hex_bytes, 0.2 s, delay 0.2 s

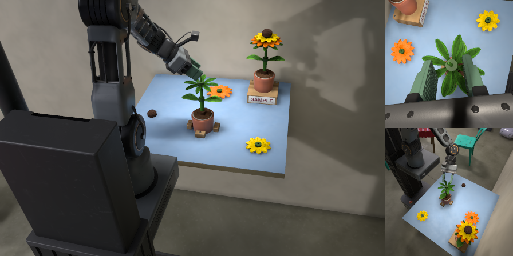R -27 620 1093, 70 71 10, 14 1 -99, 40. Base. Camera 1668, -4 62 78, 100 6 0

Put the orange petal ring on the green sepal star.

8F67038BA8198037EE8EB800800800
